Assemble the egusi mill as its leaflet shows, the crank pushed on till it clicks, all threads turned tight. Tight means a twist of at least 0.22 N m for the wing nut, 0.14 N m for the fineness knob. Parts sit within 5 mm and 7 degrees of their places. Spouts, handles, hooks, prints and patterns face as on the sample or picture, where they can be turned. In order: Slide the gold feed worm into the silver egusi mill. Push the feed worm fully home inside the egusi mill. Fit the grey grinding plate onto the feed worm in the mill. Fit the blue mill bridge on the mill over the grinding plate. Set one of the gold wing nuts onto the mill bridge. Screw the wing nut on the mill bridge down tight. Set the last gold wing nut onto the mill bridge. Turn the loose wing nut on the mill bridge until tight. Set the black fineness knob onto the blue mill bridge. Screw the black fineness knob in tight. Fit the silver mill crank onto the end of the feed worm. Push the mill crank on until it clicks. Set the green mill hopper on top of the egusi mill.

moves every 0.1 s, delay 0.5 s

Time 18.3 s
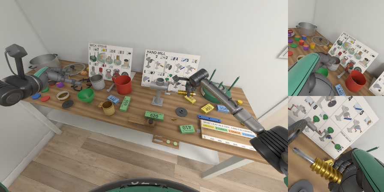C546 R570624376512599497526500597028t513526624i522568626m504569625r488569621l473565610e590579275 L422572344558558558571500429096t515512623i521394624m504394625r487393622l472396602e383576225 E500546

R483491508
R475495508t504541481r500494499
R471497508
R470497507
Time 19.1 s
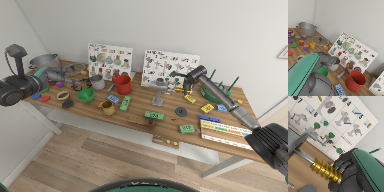C546 R564621380506600498528500596028t513526624i522568626m504569625r488569621l473565610e586579278 L422572344558558558571500429096t515512623i521394624m504394625r487393622l472396602e382576225 E500546

R481498505
R486498503t505541481
R490498502
R492498501
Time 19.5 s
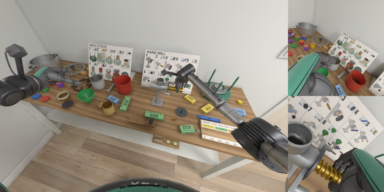C546 R552621383506600498528500596028t514526624i522568626m504569625r487569622l473565610e579579282 L422572344558558558571500429096t515512623i521394624m504394625r487393622l472396602e383576225 E500546

hold
hold
hold
hold
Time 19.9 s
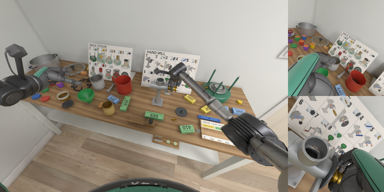C546 R544621385506600498528500596028t514526624i522568626m504569625r487569622l473565610e573578285 L422572344558558558571500429096t515512623i521394624m504394625r487393622l472396602e383576225 E500546

R498499500500500500500t502522493i499487496m501493497r500497499
Rt501500500i500500501m500499500r500499500
Rt500499500i500501500m500501500r500501500l500501500
Rt500499500i501502500m500502500r500502500l500502500
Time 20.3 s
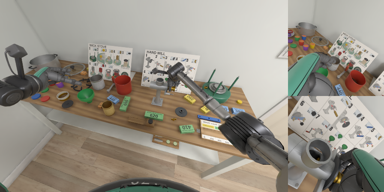C546 R542621385506600498528500596028t515526624i522568626m504569625r487569622l473565610e571578286 L422572344558558558571500429096t515512623i521394624m504394625r487393622l472396602e382576225 E500546

Rt500499500i501502500m500502500r500503500l500503500
Rt500499500i501503500m500503500r500503500l500504500
Rt500493500i500507500m500506500r500506500l500511500
Rt500495500i500507499r500504500
Rt500497500i500507499m500502500r500502500
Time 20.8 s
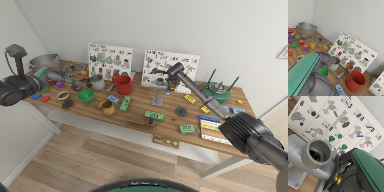C546 R542621386506600498529500596032t515523624i521570626m504570626r487570622l473565610e571578286 L422572345558558558571500429096t515512623i521394624m504394625r487393622l472396602e383576225 E500546

Rm500499500
Rm500498500
hold
Rt500501500
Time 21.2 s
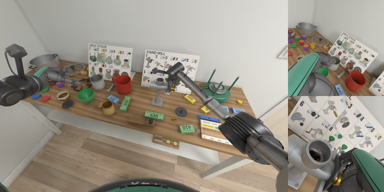C546 R542621386506600498529500596040t515519624i521574626m504575625r487575622l473574610e571578286 L422572345558557558571500429096t515512623i521394624m504394625r487393622l472396602e382576225 E500546

Ri500499500
Ri500498500
R501500500
R507500498i501497500
R516500495t500503500m500497500r500497500l500499500
R527500492500500501500t500508500i500493501m500491500r500492500l500494500e523502490
R533500490501500503500t500512500i500489501m500488500r500488500l500490500e528502486
R529500491502500508500t500510500i500488500m500499500r500493500l500490500
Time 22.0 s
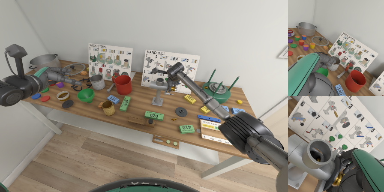C546 R542621386506600498529500596043t515519624i521579625m504575625r487575622l473577610e571578286 L422572345558557558571500429096t515512623i521394624m504394625r487393622l472396602e383576225 E500546

R520501492504500514500t501505499i500496499m500499499r500496500
R511502494505500518500t502522492i499487496m500492497r500497500l500496499
R507502494505500519500t504535483i499481493m501485495
R506502495505499519500t499497502i500498501m500498501l500499500
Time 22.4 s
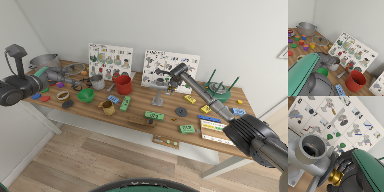C546 R548621384506600498528500596037t515522624i521575625m504572626r487572622l473576610e576579284 L422572344558557558571500429096t515512623i521394624m504394625r487393622l472396602e383576225 E500546

R506502495505499520500t499493503i500501501m500502501
R506502495506500520500t501506498i499492497m500499500
R506502495506500519500t500491503i500502501m500501501
R506503495505500519500
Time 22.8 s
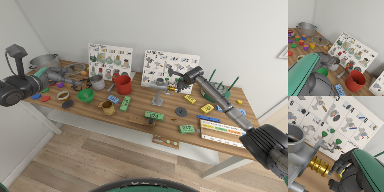C546 R556621381489599503528500596015t516535623i521564625m504565625r487564622l473566609e585581276 L422572345558557558571500429096t515512623i521394624m504394625r487393622l472396602e383576225 E500546

R506503496505500518500
R505503497504500515500
R504502497504500511500t500498500m500501500
R502501498502500507500
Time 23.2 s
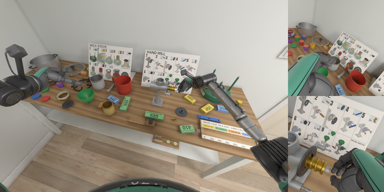C546 R557622379463593510527500596000t516543621i521557623m504560624r487562622l473565609e591585268 L422572345558557558571500429096t515512623i521394624m504394625r487393622l472396602e383576225 E500546

hold
hold
hold
hold
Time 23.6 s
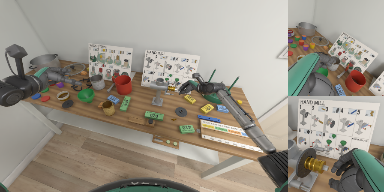C546 R558623378444582516527500596013t515533625i521561625m504561625r487562622l473565609e593587262 L422572345558557558571500429096t515512623i521394624m504394625r487393622l472396602e383576225 E500546

hold
R499500500
hold
hold
hold
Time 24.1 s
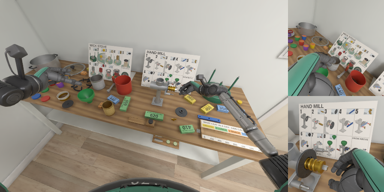C546 R559623377438576518527500596015t515532624i521561625m504562625r487562622l473565609e593588261 L422572345558557558571500429096t515512623i521394624m504394625r487393622l472396602e383576225 E500546

R499500500
R497500501
R495499501
R495497501
R495496501
R495497501
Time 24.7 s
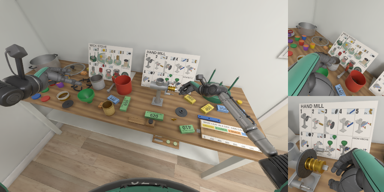C546 R558623377438576518527500596015t515532624i521561625m504562625r487562622l473565609e593588261 L422572345558557558571500429096t515512623i521394624m504394625r487393622l472396602e383576225 E500546

R494498501
R493499502
R493499502
R493500502i500501500
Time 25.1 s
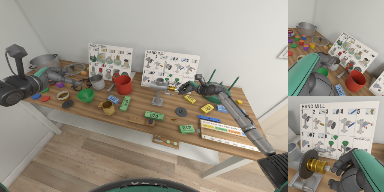C546 R557622378438576518527500596015t515532624i521561625m504562625r487562622l473565609e592588262 L422572345558557558571500429096t515512623i521394624m504394625r487393622l472396602e383576225 E500546

R493499502
R493499502
R493500502i501501500
R494500502
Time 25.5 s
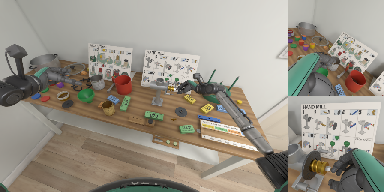C546 R554622379438576517527500596015t515532624i521561625m504562625r487562622l473565609e591588262 L422572345558558558571500429096t515512623i521394624m504394625r487393622l472396602e383576225 E500546

R493500501
R493500501
R493500501
R493500502
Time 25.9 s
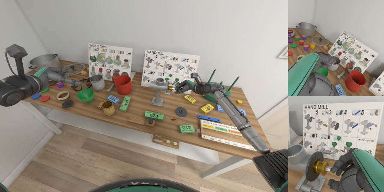C546 R552622379438576518527500596015t515532624i521561625m504562625r487562622l473565609e590588263 L422572345558557558571500429096t515512623i521394624m504394625r487393622l472396602e383576225 E500546

R493500502i500501501
R493500502
R493500502
R493500502
